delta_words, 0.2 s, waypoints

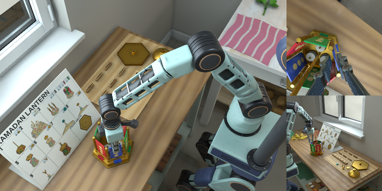R -105 1099 544, -1 100 -1, 32 0 -95, 18. Base. Camera 1242, 1 81 59, 100 -1 0

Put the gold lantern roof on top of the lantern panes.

R right 1 up 19 away 1 tipaway 0 B500500500
